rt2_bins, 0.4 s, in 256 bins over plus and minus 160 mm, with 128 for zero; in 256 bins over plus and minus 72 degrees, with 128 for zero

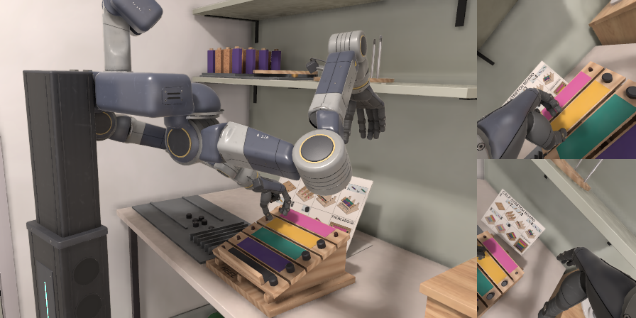R 430 -426 453, 0 0 -100, 100 0 0, 96, tips 15 -12 123, 21 106 124, 4 106 125, -13 107 122, -28 104 102. L 439 -189 188, 27 -1 -96, -89 38 -26, 32, tips 15 -24 124, 24 -70 125, 7 -70 125, -10 -40 66, -22 -39 60. Base. Camera -504 -848 604, 74 64 -21, 66 -75 2

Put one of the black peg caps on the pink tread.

0 128 128 128 128 128 128 0 128 128 128 128 128 128 128 128 128 128 128 128 128 128 128 147 219 113 128 135 147 172 128 128 128 128 128 128 128 128 128 128 128 128 128 128 128 128 128 128
